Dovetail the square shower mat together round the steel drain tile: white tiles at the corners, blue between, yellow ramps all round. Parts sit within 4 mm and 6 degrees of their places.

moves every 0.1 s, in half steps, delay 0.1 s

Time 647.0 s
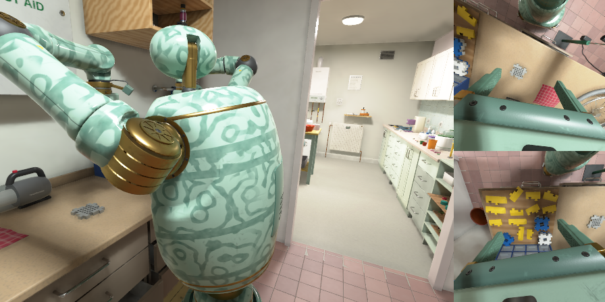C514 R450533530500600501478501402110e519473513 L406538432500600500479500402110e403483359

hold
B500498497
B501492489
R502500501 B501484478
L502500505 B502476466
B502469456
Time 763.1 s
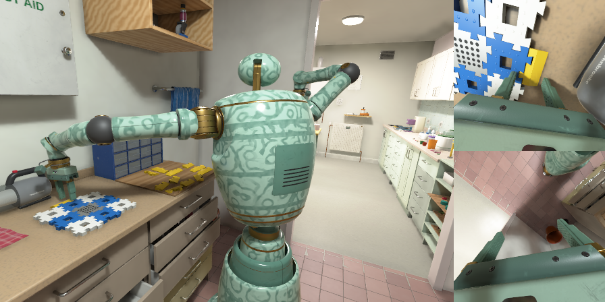C514 R602533597501600500414501449110e637473535 L348608464511599497407511535053e404533434

hold
L502500501
hold
L502496501
L507482508
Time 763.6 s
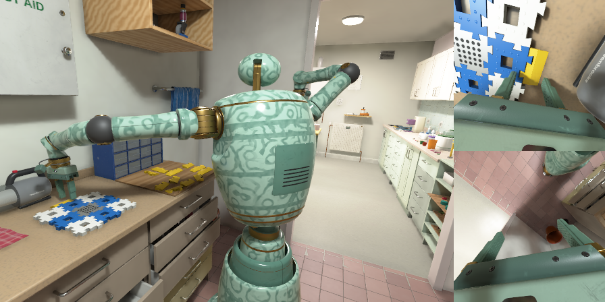C514 R602533597501600500414501449110e637473535 L348607465511599497407512535053e404533434

L518470519502500501500
L538468542
L558476566501500503500
L570486578500500504500
L573492582502500505500
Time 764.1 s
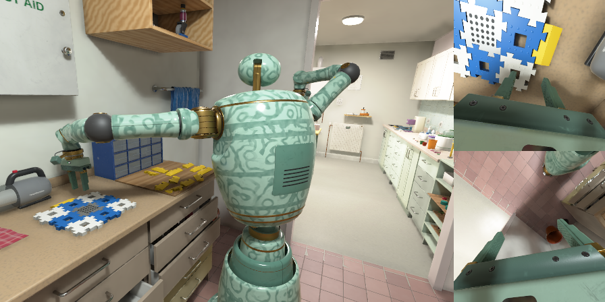C514 R602533597501600500414501449110e637473535 L360601478508600498407509536053e406530429

L572498584503500503500
L573500584503500503500
L575500585503500503500
L573500584503500503500
L573500584503500503500e487500542
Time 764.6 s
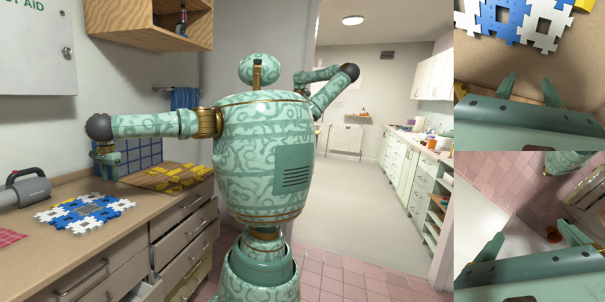C514 R602533597501600500414501449110e637473535 L379601501504600500407504536053e404532434

L573500584502500505500
L572498584502500505500
L574500583500500504500
L573498582502500505500
L572498584
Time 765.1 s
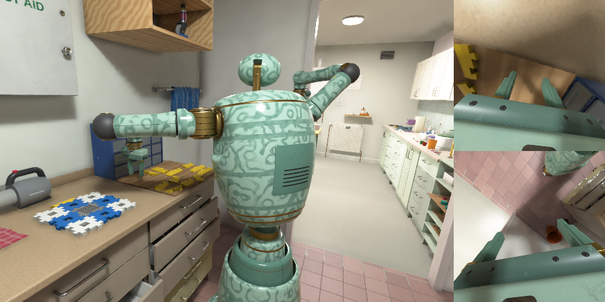C514 R602533597501600500414501449110e637473535 L399601524498600501407498535053e401533451

L570500583503500503500
L572500584502502505500
L572498584504502506500
L572498584504500506500
L570500583502500505500
